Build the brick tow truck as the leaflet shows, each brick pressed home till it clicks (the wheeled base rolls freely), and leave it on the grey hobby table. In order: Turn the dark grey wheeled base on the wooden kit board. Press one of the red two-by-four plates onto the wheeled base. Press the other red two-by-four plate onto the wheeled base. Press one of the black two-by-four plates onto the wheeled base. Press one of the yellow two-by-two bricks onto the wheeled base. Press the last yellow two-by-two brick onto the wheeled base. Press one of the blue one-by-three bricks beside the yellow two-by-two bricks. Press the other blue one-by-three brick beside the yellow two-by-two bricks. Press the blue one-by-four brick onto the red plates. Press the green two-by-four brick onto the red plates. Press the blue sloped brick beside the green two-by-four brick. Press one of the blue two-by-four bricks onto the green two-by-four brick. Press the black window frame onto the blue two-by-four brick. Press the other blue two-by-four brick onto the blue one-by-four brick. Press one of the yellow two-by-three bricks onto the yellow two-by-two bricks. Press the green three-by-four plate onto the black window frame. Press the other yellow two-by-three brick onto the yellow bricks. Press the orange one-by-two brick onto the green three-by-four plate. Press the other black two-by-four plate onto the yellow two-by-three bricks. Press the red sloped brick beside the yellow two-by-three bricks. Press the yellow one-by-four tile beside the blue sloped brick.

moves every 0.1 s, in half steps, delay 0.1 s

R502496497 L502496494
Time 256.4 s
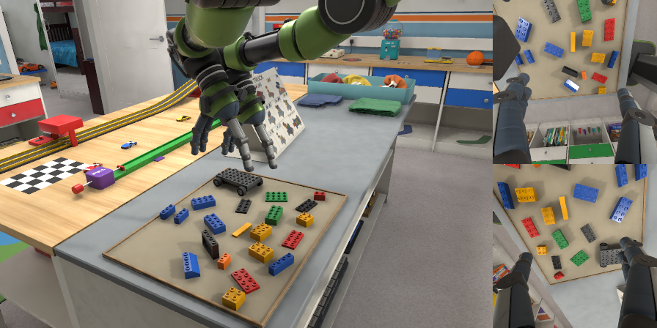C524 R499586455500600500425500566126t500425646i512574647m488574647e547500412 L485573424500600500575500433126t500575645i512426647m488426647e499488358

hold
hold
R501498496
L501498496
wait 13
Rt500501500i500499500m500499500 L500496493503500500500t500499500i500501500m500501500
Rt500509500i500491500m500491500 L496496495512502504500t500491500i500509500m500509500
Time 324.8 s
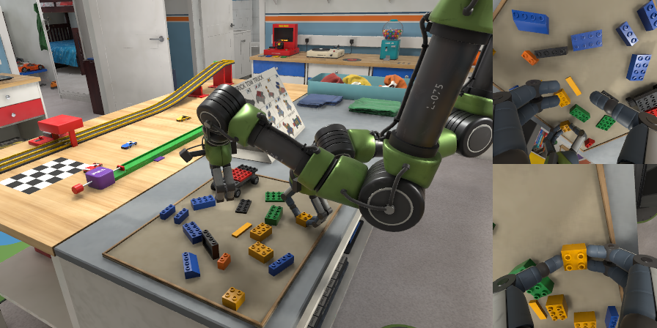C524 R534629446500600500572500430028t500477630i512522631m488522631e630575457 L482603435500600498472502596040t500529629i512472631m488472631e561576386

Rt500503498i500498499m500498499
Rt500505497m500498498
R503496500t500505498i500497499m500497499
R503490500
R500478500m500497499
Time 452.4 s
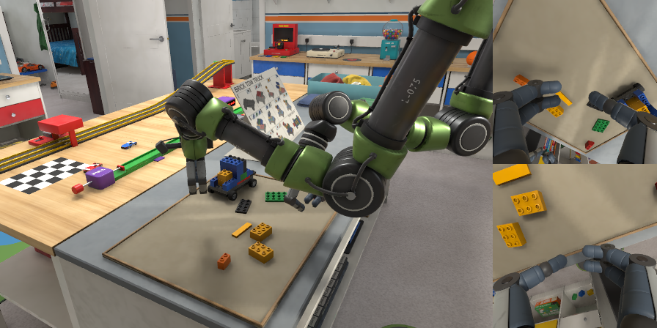C524 R530611431501600501572499569021t500481630i512518631m488518631e628575459 L468601438500600501481499598036t500527630i512474630m488473631e547572391

R391524425 L457504365500442500500
R396528426499496502500 L460506367497448500500
R415528440499496502500 L466504386499460502500
R438528456 L473502409497472500500
R465524476 L484500445
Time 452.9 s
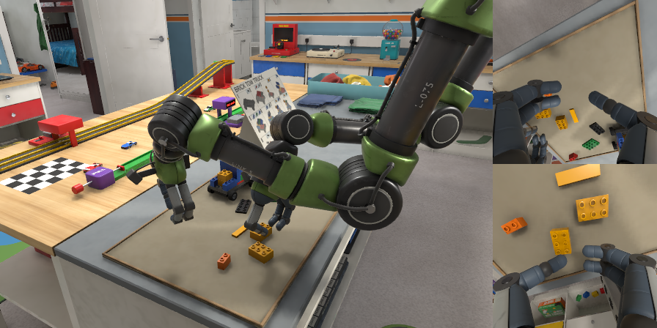C524 R509617416501600500570499572021t500481630i512518631m488518631e606566451 L459602412500600500446500584036t500527630i512474630m488473631e550574384

R486520489
L500498493499498502500
hold
hold
L503498500
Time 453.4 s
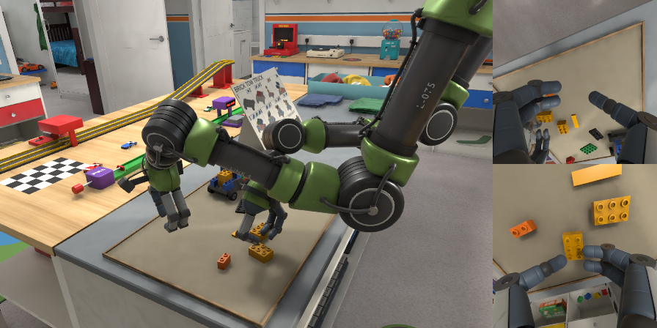C524 R505620414500600500569500572021t500481630i512518631m488518631e601564450 L457603407500600500443500582036t500527630i512474630m488473631e549574383

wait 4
R503498502
hold
hold
hold
R503508502
R503518502
R503526502
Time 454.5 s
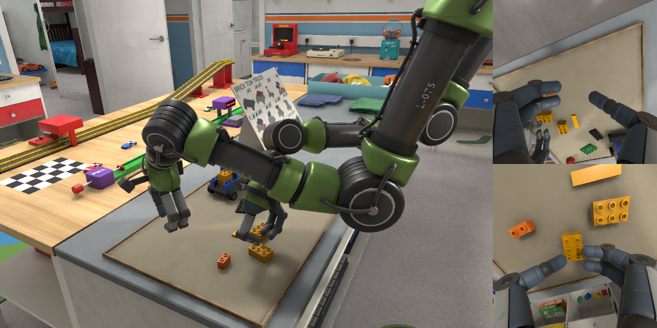C524 R506621415500600500569500572021t500481630i512518631m488518631e601564450 L457603407500600500443500582036t500527630i512474630m488473631e549574383

R502524501
R502518501
R502512501
hold
hold
